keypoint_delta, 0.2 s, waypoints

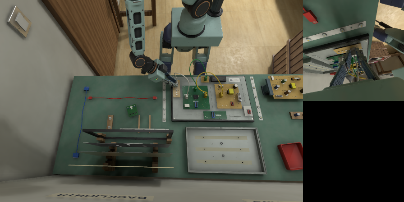R 82 813 424, 62 78 -4, 2 3 100, 19. Base. Camera 880, -5 93 36, 100 5 0

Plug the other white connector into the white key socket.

R502505495499503516498501498 B500500500
